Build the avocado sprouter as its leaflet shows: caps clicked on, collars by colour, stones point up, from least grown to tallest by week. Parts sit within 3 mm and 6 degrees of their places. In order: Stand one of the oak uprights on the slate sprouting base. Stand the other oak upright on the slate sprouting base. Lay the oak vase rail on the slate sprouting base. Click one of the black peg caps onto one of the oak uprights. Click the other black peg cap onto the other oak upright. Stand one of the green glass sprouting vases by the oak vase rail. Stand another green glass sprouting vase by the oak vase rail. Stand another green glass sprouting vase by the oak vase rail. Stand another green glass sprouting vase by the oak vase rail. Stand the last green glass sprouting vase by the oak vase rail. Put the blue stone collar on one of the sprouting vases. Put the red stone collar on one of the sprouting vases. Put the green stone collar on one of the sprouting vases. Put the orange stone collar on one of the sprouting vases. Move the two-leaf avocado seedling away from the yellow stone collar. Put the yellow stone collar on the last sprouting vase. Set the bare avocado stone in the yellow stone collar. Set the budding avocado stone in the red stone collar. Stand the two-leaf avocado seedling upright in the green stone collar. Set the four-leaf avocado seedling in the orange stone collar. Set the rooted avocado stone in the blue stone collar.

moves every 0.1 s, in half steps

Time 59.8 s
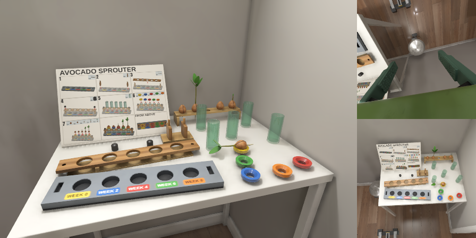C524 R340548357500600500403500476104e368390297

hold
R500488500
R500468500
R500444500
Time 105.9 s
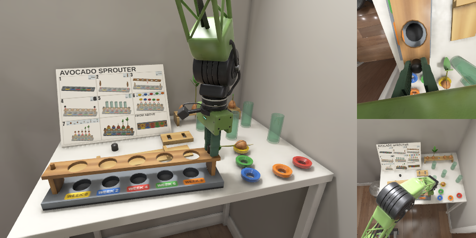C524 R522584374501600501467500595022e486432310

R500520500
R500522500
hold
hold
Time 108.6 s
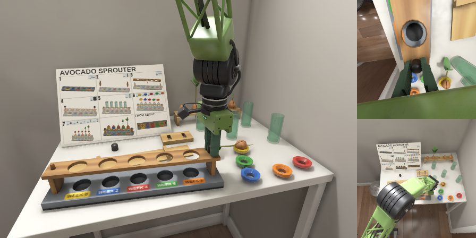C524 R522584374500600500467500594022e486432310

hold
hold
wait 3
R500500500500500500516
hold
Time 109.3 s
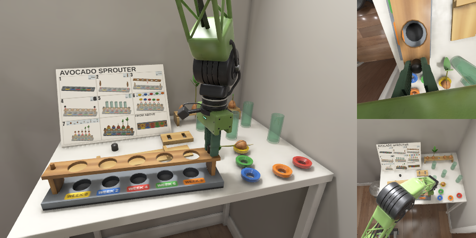C524 R522584374500600500467500594024e486432310

hold
R500502500
hold
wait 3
R500494500
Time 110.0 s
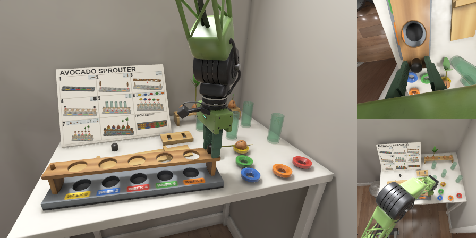C524 R522583374500600500467500594038e485431310

R500482500
R500468500
R500464500500502498500
R500468500500510500500
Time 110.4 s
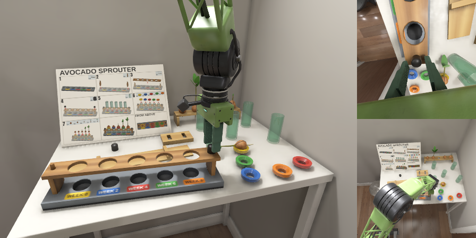C524 R522578374501600500468500595038e484428307

R500476500500516502500
R502490500500512502500
R500498500
hold
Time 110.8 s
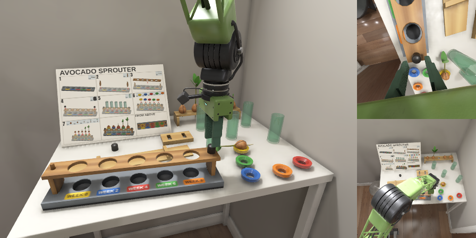C524 R522575374500600500475500597038e483427306

R500500500500500500462
hold
hold
hold
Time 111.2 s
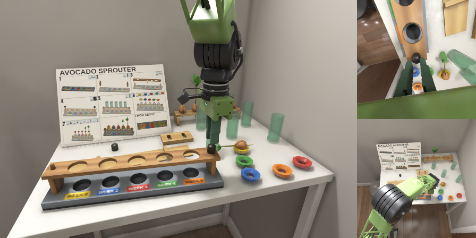C524 R522574374500600500475500597011e483427306

hold
hold
R500502500
R500510500
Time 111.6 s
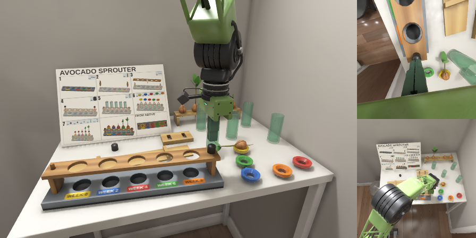C524 R522575374500600500475500597000e483427306

R500518500
R500518500
R500514500
R500512500
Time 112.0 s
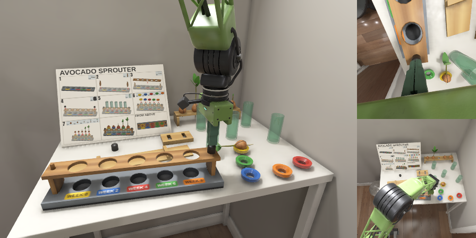C524 R522578374500600500475500597000e484429307

R500512500
R500516500
R500518500
hold
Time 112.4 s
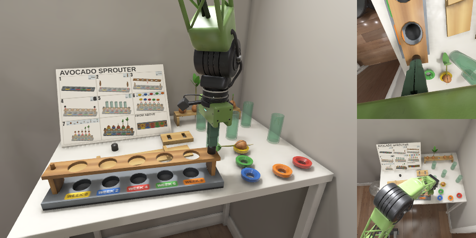C524 R523579374500600501475500597000e485429308

hold
R500504500
R500492500
R500480500
R498472500500500500540
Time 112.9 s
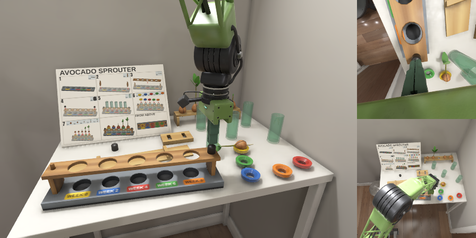C524 R522576374500600500475500597000e484428307

R500482500500500500540
R500496500500500500540
R500500500500500500531
hold
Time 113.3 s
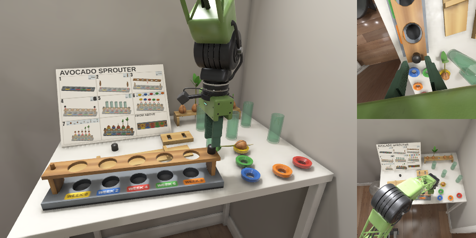C524 R522574374500600500475500597042e483427305

R500500500
hold
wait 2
R500506500
R500512500
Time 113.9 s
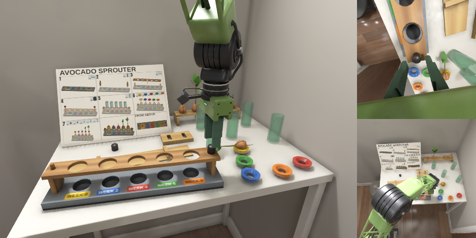C524 R522574374500600500475500597042e483427306

R500526500
R500534500
R500532500
R500520500
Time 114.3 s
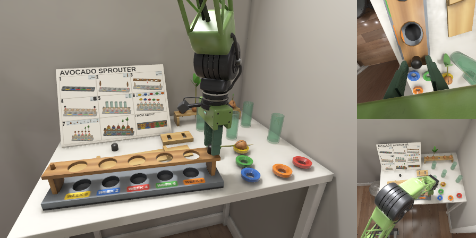C524 R522581374500600500475500597042e485430308

R500510500
hold
hold
R500500500500500500469
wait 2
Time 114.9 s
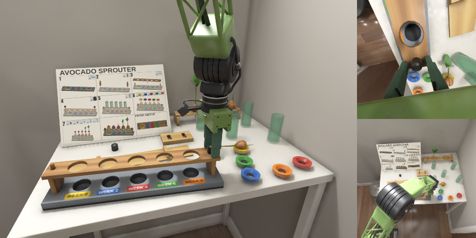C524 R522582374500600500475500597042e485431309

hold
hold
hold
hold
hold
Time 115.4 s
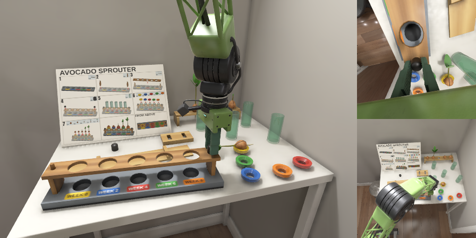C524 R522582374500600500475500597024e485431309

hold
hold
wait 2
R500496500
R500494500
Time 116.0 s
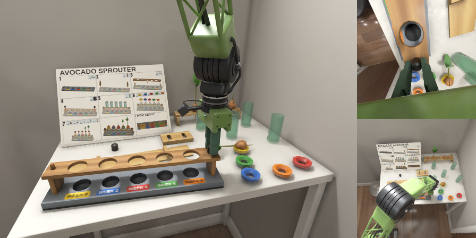C524 R522582374500600500475500597022e485431309

R500494500
hold
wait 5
R500502500
R500506500500500500516
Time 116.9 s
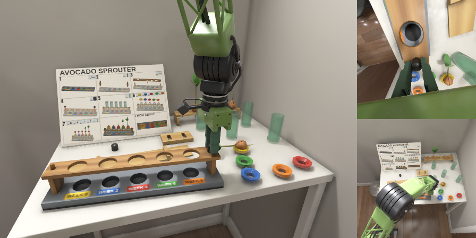C524 R522582374500600500475500597022e485431309

hold
hold
hold
hold
hold
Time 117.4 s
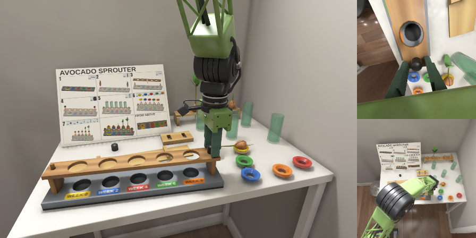C524 R522582374500600500475500597038e485431309

R500482500
R496462501
R476450511
R452456521
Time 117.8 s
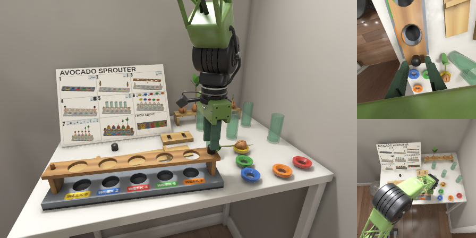C524 R522577375500600500475500597038e482427307

R426480534
R411504540
R405520543
R405526543500500500503
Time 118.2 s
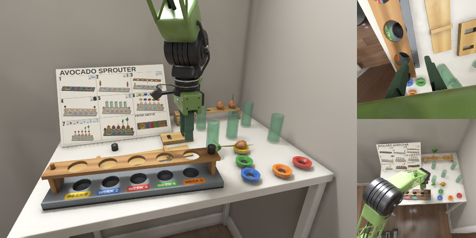C524 R505574382500600500475500597038e471426311

R407528543500500500503
R407528543
R405526543
R405528543
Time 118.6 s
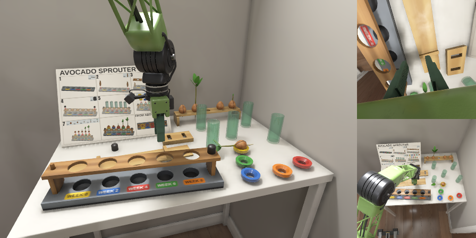C524 R482581393500600500476500597041e460431320

R407530543
R407528543
R405526543
R407528541
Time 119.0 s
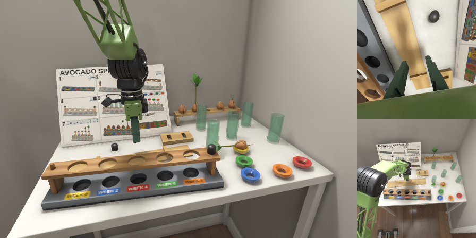C524 R461587403500600500476500597041e447436328

R411528542
R416524538
R433518529
R457512520
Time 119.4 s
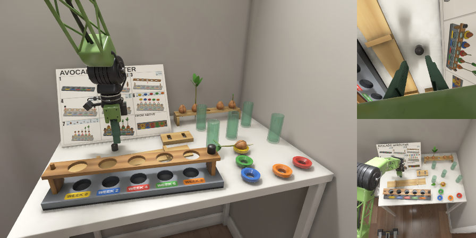C524 R444592411501600500475500597041e436442335

R479506509
hold
hold
hold
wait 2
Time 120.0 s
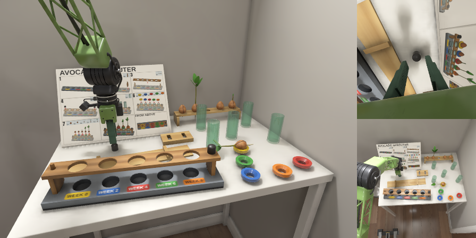C524 R441593412500600500475500597041e435443336

hold
R500514500
R500528502
R500538502
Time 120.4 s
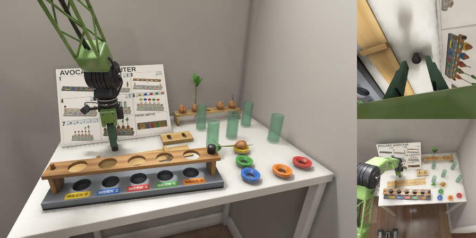C524 R441597412500600500475500597041e435445337

R500538500
R500530500
R500522500
R500510500
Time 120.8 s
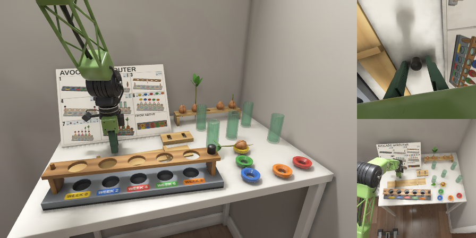C524 R441603412500600500475500597041e435449340

hold
R500500500500500500470
hold
hold
